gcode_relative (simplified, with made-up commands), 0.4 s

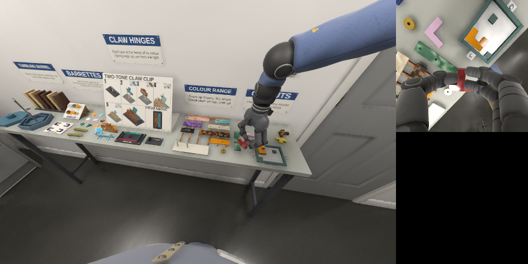R 586 -160 77, -1 -1 -100, -84 -55 1, 10, tips 0 -18 159, 15 15 160, -15 15 160. Base. Camera 137 8 542, 71 11 -69, 15 -99 0

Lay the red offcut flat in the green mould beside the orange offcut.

G91 G1 X-4.8 Y-78.9 Z-16.4 A-0.5 B0.3 C33.3 S0.0
